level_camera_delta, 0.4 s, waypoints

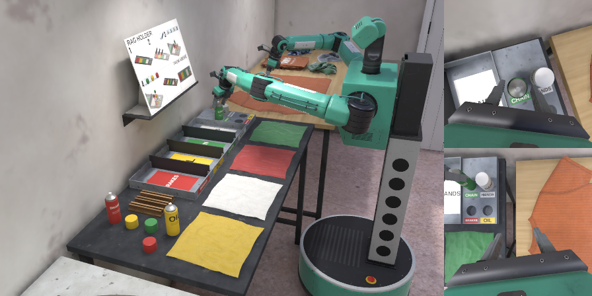R 220 718 2152, -34 94 7, 20 0 98, 67. L -43 807 2013, -28 91 30, 74 1 67, 56. Base. Camera 922, -1 47 88, 100 3 0

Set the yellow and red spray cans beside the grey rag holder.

R500500500 L502452469500496499500 B500500500
